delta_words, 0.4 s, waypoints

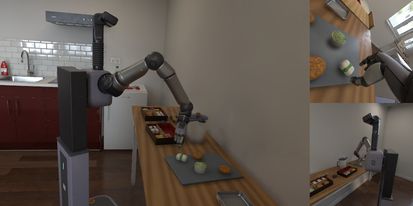R 163 469 1015, -1 100 4, -35 3 -94, 25, tips 12 13 104, 12 65 105, 5 36 62, -8 34 55. Base. Camera 557, 2 25 97, 100 -7 0

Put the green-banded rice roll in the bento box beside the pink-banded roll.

R right 7 down 21 near 17 tipnear 2 cw 5 open 1t500500500i500500500m500500500r500500499
